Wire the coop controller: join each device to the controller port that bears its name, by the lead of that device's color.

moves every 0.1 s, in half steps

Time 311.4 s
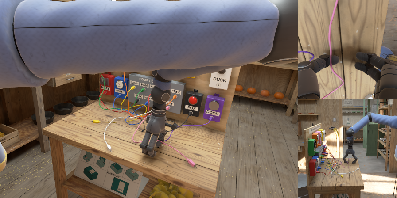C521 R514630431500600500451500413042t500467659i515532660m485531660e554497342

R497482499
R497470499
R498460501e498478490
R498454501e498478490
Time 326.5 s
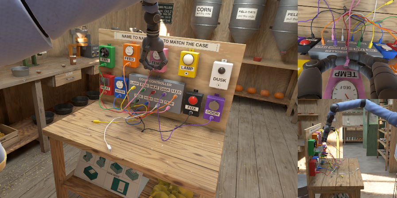C521 R509558509511596525408500538003t500486659i515509662m485513663e529454384

R504498514
R505500515
R506500517
R506500517500502500500
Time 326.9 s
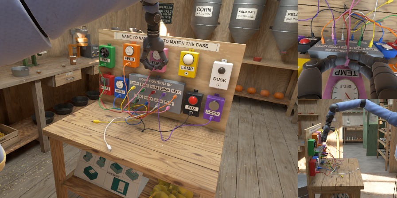C521 R509558510511596525408500538003t500486659i515509662m485513663e528455386

R505498515
hold
hold
R501498508t500519487i500483488m500480488
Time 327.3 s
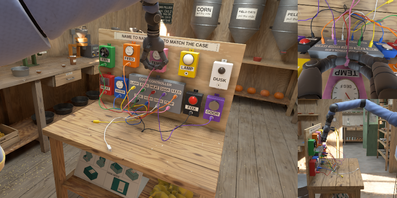C521 R509558510511596525408500538003t500486659i515509662m485513663e528455386

R498496501t500510493i500493493m500490492e500496496
R497496499t500496499i500508497m500504496
Rt500488500i500516499m500512498
Rt500486501i500516499m500513499
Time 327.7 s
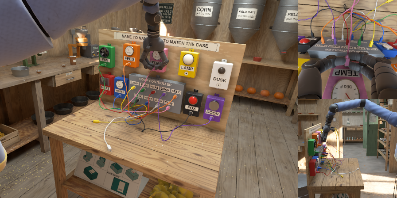C521 R509558511511596525408500539011t500482658i515515659m485516659e528454385

R494492496
R488490488500498500500t500496500i500505500m500504500
R484488479500496500500
R476482465500492500500t500501500
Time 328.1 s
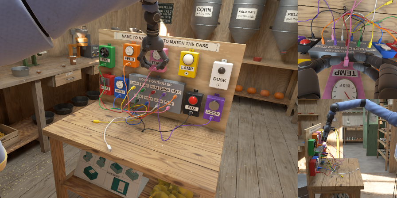C521 R508557508510596526407500538031t500472659i515526660m485526660e529453383

R466476449500486500500
R455474428500474500500e520488441
R445480415500460500500e525490428
R445492415498446501500e530504425
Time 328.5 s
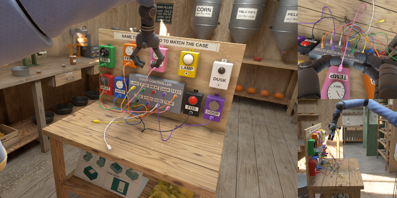C521 R500553496507596527403501523030t500473659i515526660m485526660e533450370

R453510425498436501500e530518434
R463526442498430501500e530526445
R471536454498430501500e525528463
R474542461498432501500e523530472
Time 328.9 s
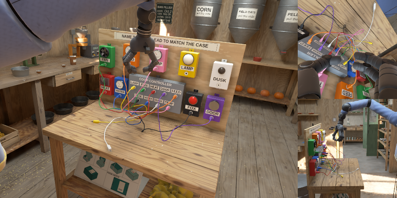C521 R491557480492596526405501468030t500473659i515526660m485526660e538453358

R476544465500432500500e517528484
R478542466500432500500e513524490
R478542466500432500500e510520498
R476542467500432500500e505516506
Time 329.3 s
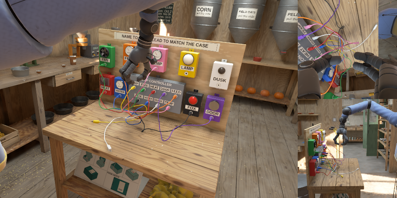C521 R486567472480596519434501425030t500473659i515526660m485526660e541457356

R476542467500432500500e502512514
R476544467500432500500e497508523
R476542467500432500500e492504532
R475542468500432500500e493506534
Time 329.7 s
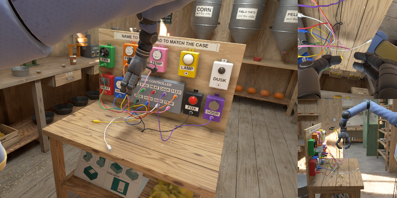C521 R481578464473596506481501402030t500473659i515526660m485526660e540458360

R476542467500432500500e501526537
R476542467500432500500e499528542
R476544467499432498500
R475542468499434498500
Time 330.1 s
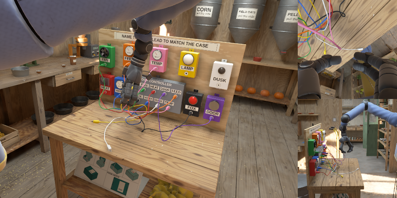C521 R477586457473596493527501404030t500473659i515526660m485526660e538461370

R473542468500432500500e490522551
R473542468500432500500e492528550
R476544465499432498500e481510555
R474542466501432497500e475502557
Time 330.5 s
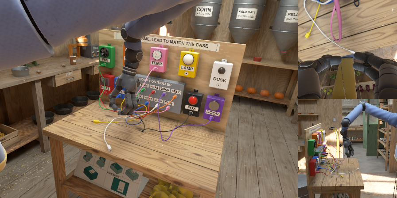C521 R471598449482596479577500436030t500473659i515526660m485526660e535464381

R472542467500434500500e487528550
R474544466500434500500e490532546
R476546465501432497500
R474548466501432497500
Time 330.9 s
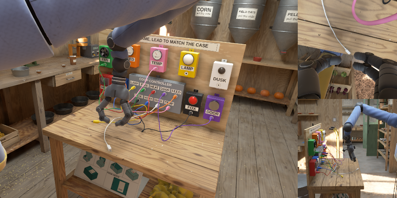C521 R467608441495596473598500483030t500473659i515526660m485526660e530468393

R472554467499434498500
R477558473500444500500
R484558479500456500500
R492548486502472499500e486526533
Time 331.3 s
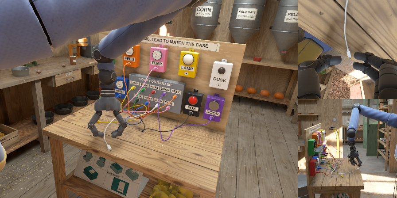C521 R463621435507596473596500526030t500473659i515526660m485526660e525473405

R495536494502484499500
R497518497
hold
hold
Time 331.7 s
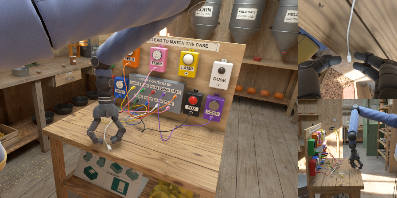C521 R462627434509596474594500533030t500473659i515526660m485526660e523475408

hold
hold
R497498499505500502500e523512477
R501498497511500506500e542528453
R504498494515502509500e556540434
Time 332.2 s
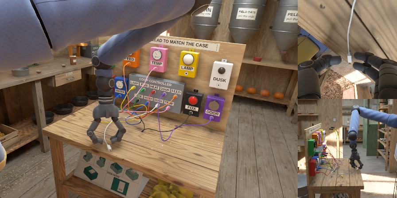C521 R462627434508597477594500533030t500473659i515526660m485526660e527478403

R506498493519502509500
R506498493523502512500
R504498494523502512500
R502498495520500511500e549536413
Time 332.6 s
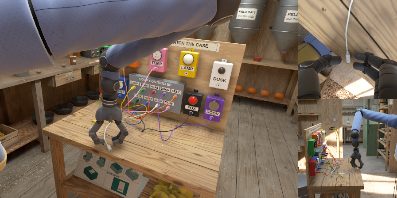C521 R464627433500600491595503532030t500473659i515526660m485526660e539483386

R503498497517500510500e547546413
R505500496514502507500e537544426
R504500494509502505500e526536445
R501498497
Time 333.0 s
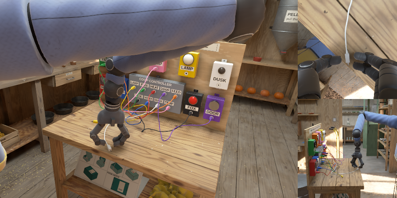C521 R465627433493600504595506532030t500473659i515526660m485526660e547491372

hold
hold
hold
R497504499502500499500t500504500i500496500m500496500
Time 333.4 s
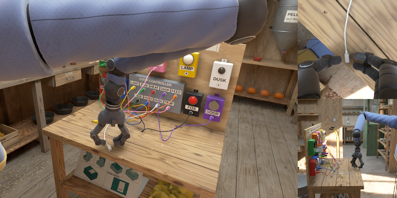C521 R465627433493600504595506532030t500473659i515526660m485526660e547491371

R496512502t500505500i500495500m500495500
R495516502i500495500m500495500
R495514504t500503500i500495500m500495500
R495508504t500502500i500495500m500495500
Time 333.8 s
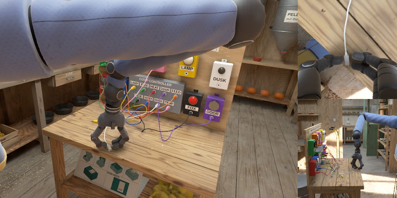C521 R465630433493600504595506532021t500478659i515521660m485521660e547494372

R496504502t500503500i500495500m500495500
Rt500503500i500495500m500495500
R497500499t500504500i500495500m500495500
Rt500501500i500495500m500495500
